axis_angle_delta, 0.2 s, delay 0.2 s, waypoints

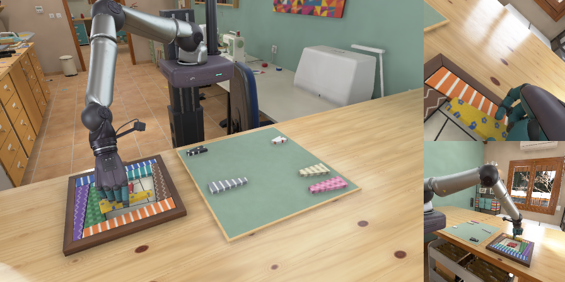R 564 -388 46, 0 0 -100, 100 1 0, 16, tips 17 25 107, 17 67 108, 6 45 63, -10 42 56, -22 42 51. Base. Camera 1135 -361 536, -79 33 -51, 40 92 -3

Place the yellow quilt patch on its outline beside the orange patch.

position: 0.1 0.2 0.0; rotation: -0.53 0.40 0.74 0.3; gripper: 0.0; thumb: 0.0 0.4 -0.2; index: 0.1 -0.6 -0.2; middle: 0.0 0.0 0.0; ring: 0.0 0.0 0.0; little: 0.1 -0.1 0.1
base: 0.0 0.0 0.0
